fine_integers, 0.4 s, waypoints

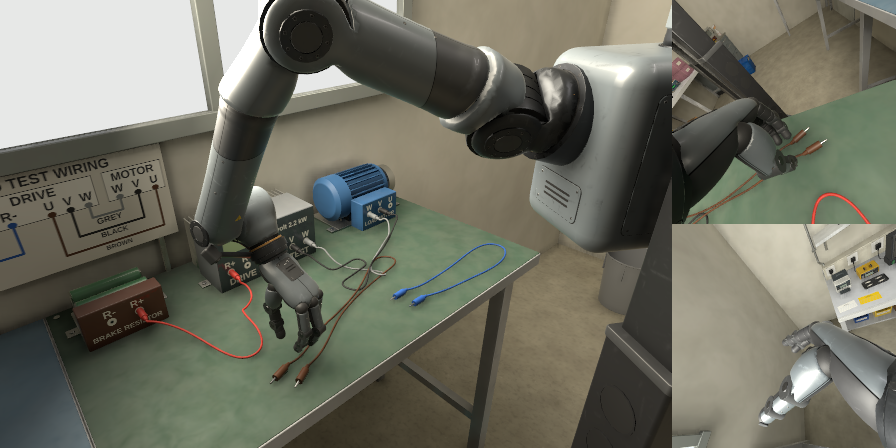R 450 -306 566, 76 52 -39, 42 -85 -32, 96, tips 17 -13 122, 29 106 123, 6 107 125, -18 107 121. L 109 529 61, -4 9 -99, 65 76 5, 27, tips 17 -25 123, 25 -68 125, 6 -68 124, -13 -41 67. Base. Camera -474 517 566, 88 -11 -46, -14 -99 -3
45007,-30597,56595,-22478,-2853,-13346,9600,1684,-1271,12193,2906,10596,12350,560,10699,12461,-1797,10678,12108,10861,52923,6114,-10567,-28841,-1160,2678,1672,-2502,12345,2543,-6811,12482,560,-6848,12440,-1315,-4073,6669,0,0,0

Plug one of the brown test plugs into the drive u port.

45044,-30616,56566,-22479,-2843,-13345,9600,1682,-1267,12194,2905,10593,12350,560,10697,12462,-1797,10676,12109,9983,53596,5623,-10283,-28980,-968,2671,1683,-2470,12372,2539,-6830,12486,560,-6837,12515,-1323,-4072,6615,1,0,-3
